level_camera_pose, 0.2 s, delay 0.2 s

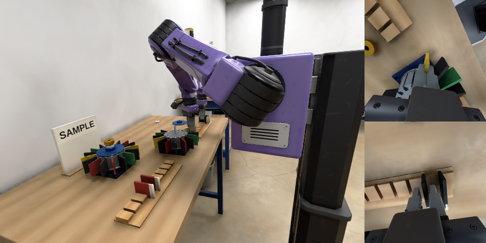R 113 327 1164, 0 100 0, 35 0 94, 19. L 23 293 845, 0 100 0, 41 0 -91, 5. Base. Camera 1231, -2 29 96, 100 7 0
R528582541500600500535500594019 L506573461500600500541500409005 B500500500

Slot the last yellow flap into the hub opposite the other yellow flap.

R528583541500600500535500594019 L506577461500600500541500409000
